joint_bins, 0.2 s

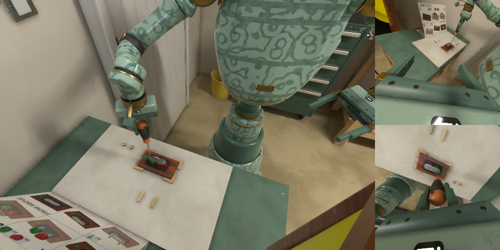R joints 8 54 -6 116 107 -135 -127, 346 -392 226, -1 0 -100, 38 -93 -1, 33. L joints -19 46 -2 138 101 -58 152, 302 144 306, 34 -86 -39, -92 -38 5, 110. Torso joints 456. Base. Camera 725 -185 709, -65 -11 -75, -15 99 -1

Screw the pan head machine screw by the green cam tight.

130 137 119 129 126 142 216 55 128 128 129 128 129 128 128 255 128 128 128 128
